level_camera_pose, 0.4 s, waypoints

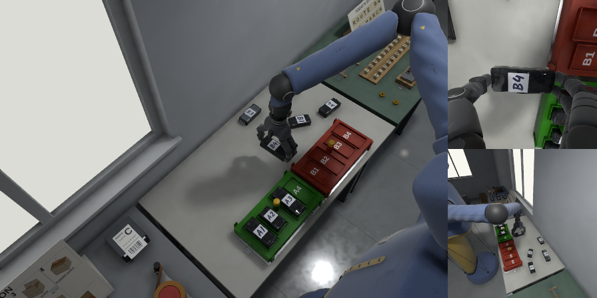R 134 1274 815, -1 100 1, 74 1 -67, 120, tips 0 -72 177, 15 71 178, -15 71 178. Base. Camera 1402, -5 84 54, 100 6 0
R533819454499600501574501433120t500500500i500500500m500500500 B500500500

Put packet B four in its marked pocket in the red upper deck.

R566807463500600500574500432105t500510501i500493501m500492501
